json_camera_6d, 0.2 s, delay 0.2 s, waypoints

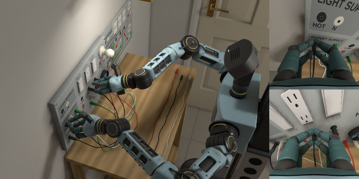R -168 -13 1326, -91 14 39, 31 -38 87, 0, tips 19 -6 131, 19 6 131, -19 9 132, -19 -9 132. L -243 141 1188, -84 2 55, 33 -78 53, 0, tips 19 5 131, 19 -7 132, -19 -9 131, -19 8 131. Base. Camera 1169, 0 -70 -71
{"right": {"position": [-0.168, -0.013, 1.326], "rotation": [-0.272, -0.913, -0.305, 0.312, -0.383, 0.869], "gripper": 0.000, "thumb": [0.019, -0.006, 0.131], "index": [0.019, 0.006, 0.131], "middle": [-0.019, 0.009, 0.132], "ring": [-0.019, -0.009, 0.132]}, "left": {"position": [-0.243, 0.141, 1.188], "rotation": [-0.439, -0.623, -0.648, 0.329, -0.782, 0.529], "gripper": 0.000, "thumb": [0.019, 0.005, 0.131], "index": [0.019, -0.007, 0.132], "middle": [-0.019, -0.009, 0.131], "ring": [-0.019, 0.008, 0.131]}, "base": [0.000, 0.000, 0.000]}

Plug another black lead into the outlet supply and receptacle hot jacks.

{"right": {"position": [-0.175, -0.015, 1.331], "rotation": [-0.269, -0.913, -0.306, 0.313, -0.383, 0.869], "gripper": 0.000, "thumb": [0.019, -0.002, 0.129], "index": [0.019, -0.001, 0.129], "middle": [-0.019, -0.001, 0.128], "ring": [-0.019, 0.001, 0.128]}, "left": {"position": [-0.261, 0.141, 1.196], "rotation": [-0.438, -0.622, -0.649, 0.329, -0.783, 0.528], "gripper": 0.000, "thumb": [0.019, -0.001, 0.129], "index": [0.019, 0.002, 0.128], "middle": [-0.019, -0.001, 0.128], "ring": [-0.019, 0.000, 0.128]}, "base": [0.000, 0.000, 0.000]}
